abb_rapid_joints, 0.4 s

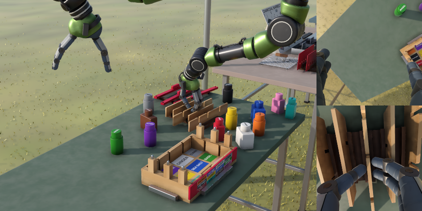R joints 22 5 65 -22 -35 -159, 471 -426 837, -10 -11 -99, -85 53 3, 9, tips 0 -14 145, 12 13 147, -12 13 147. L joints -9 60 30 20 -115 32, 736 88 1164, 17 -2 -99, -92 -36 -15, 126, tips 0 75 145, 12 -74 147, -12 -74 147. Torso joints 841. Base. Camera 310 1200 1529, 17 -91 -39, -98 -18 -1
T_ROB_R: MoveAbsJ [22.2,4.9,65.4,-22.0,-35.0,-159.2], vmax, fine, tool0;
T_ROB_R: g_MoveTo 9.2;
T_ROB_R: Set_thumb [0.0,-13.7,145.2];
T_ROB_R: Set_index [11.5,12.7,146.9];
T_ROB_R: Set_middle [-11.5,12.7,146.9];
T_ROB_L: MoveAbsJ [-8.5,60.3,30.4,20.3,-115.5,32.4], vmax, fine, tool0;
T_ROB_L: g_MoveTo 126.1;
T_ROB_L: Set_thumb [0.0,75.2,145.4];
T_ROB_L: Set_index [11.5,-74.1,146.5];
T_ROB_L: Set_middle [-11.5,-74.1,146.5];
Set_torso [841.2];
Set_base [0.0,0.0,0.0];

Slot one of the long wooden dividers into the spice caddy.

T_ROB_R: g_MoveTo 0.0;
T_ROB_R: Set_thumb [0.0,-10.8,144.5];
T_ROB_R: Set_index [11.5,8.7,146.1];
T_ROB_R: Set_middle [-11.5,8.7,146.1];
T_ROB_L: MoveAbsJ [-8.5,60.3,30.4,20.3,-115.4,32.3], vmax, fine, tool0;
